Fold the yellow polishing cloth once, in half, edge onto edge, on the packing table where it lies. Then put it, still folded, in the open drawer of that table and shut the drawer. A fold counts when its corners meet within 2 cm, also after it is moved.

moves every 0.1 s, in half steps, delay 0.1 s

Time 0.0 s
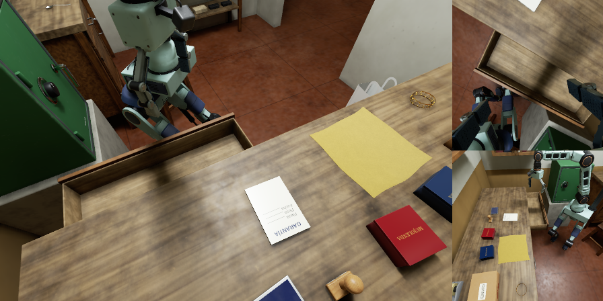C555 R464578347500600500467500406138e437512430

hold
R500496500
R500486500e500488500
R500474500e500472500
R500464500e500460500
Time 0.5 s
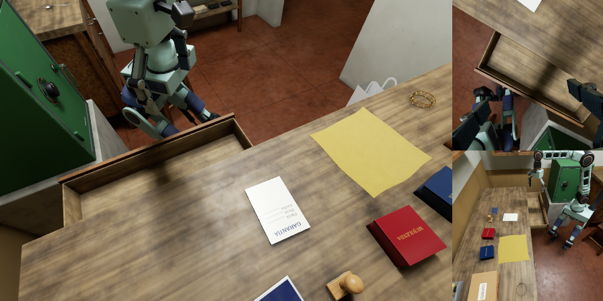C555 R464574347500600500467500406138e437509430

R500456500e500458500
R500448500e500458500
R500448500e500458500
R500456500e500458500
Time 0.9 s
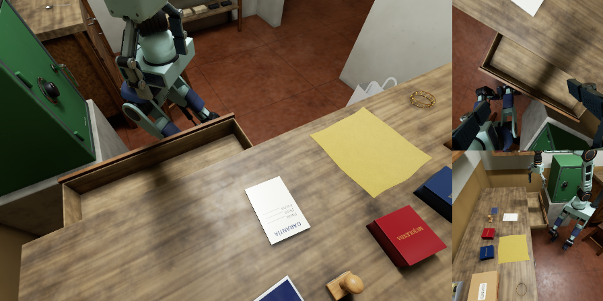C555 R464564347500600500467500406138e437500430

R500460500e500460500
R500464500e500460500
R500462500e500458500
R500458500e500458500
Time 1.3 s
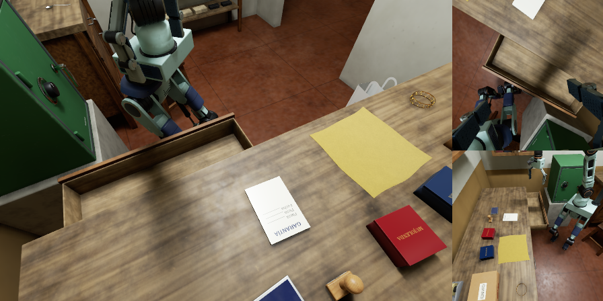C555 R464555347500600500467500406138e437491430

R500456500e500458500
R500458500e500460500
R500462500e500460500
R500462500e500460500
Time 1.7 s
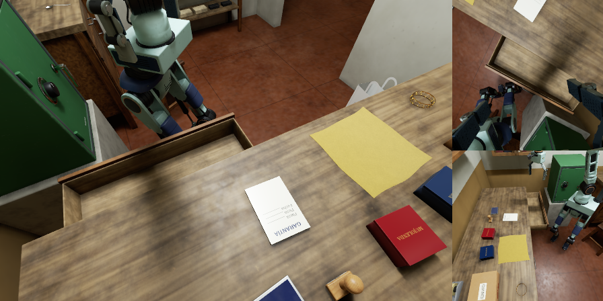C555 R464546347500600500467500406138e437482430

R500462500e500460500
R500464500e500460500
R500474500e500460500
R500486500e500474500
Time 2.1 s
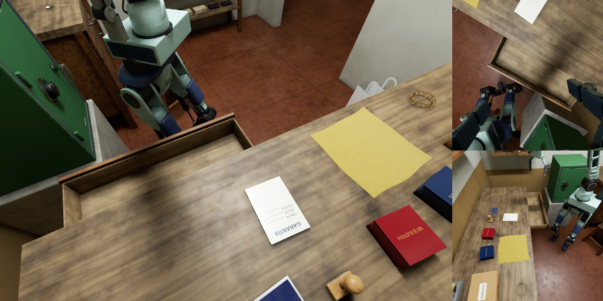C555 R464538347500600500467500406138e437473430

hold
hold
hold
hold
R500498500
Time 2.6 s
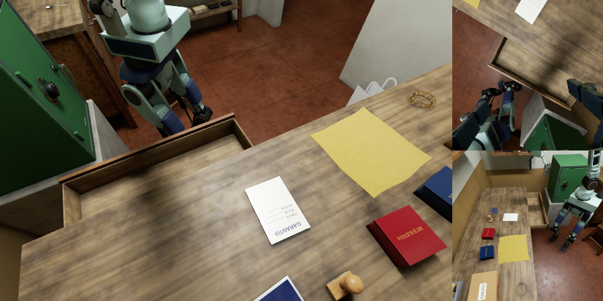C555 R464538347500600500467500406138e437472430

R506502500500502500497
R515510500
R533524498499506497487
R553538495495510496500
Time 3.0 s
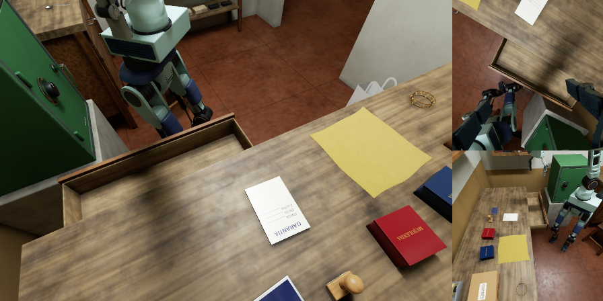C555 R468540347501600500465500406130e438472430

R569548493495514496483
R580556493496514494500
R585560492494516493481
R584560494494516493500
